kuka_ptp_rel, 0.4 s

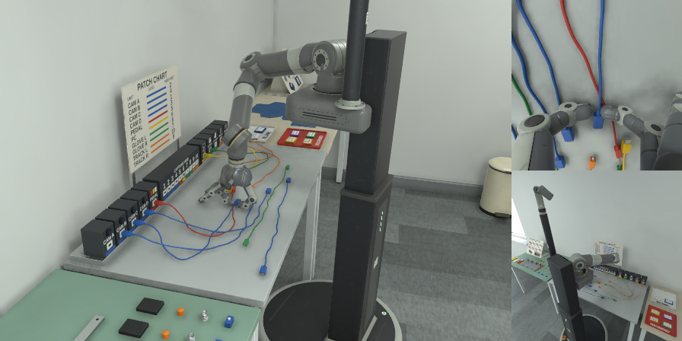R joints 22 100 53 127 -151 90 78, 322 198 5, 8 -10 -99, 98 19 6, 11, tips 0 -19 157, 30 125 157, 0 16 159, -30 125 157. Torso joints 949. Base. Camera -506 1521 820, 45 -80 -40, -87 -50 1

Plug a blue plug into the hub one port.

PTP_REL {A1 0.31, A2 -0.42, A3 0.39, A4 -0.51, A5 0.83, A6 -0.45, A7 -0.84}
GRIP(13.0)
SET_middle({middle_x 0.0, middle_y 0.9, middle_z 1.1})
